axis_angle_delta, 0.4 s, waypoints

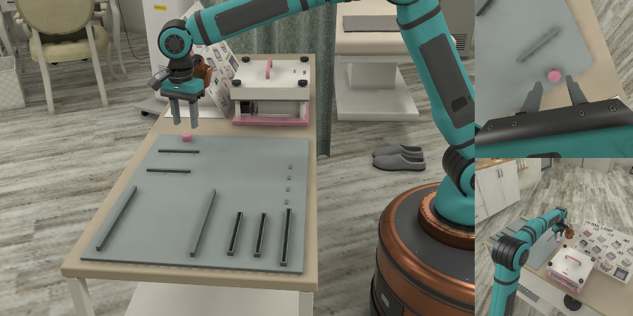R 741 431 63, 0 0 -100, 100 4 0, 46. Camera -35 1363 610, 48 -73 -48, -85 -53 -5

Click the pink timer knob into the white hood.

position: 0.1 0.0 -4.0; rotation: 0.72 -0.57 -0.39 0.1
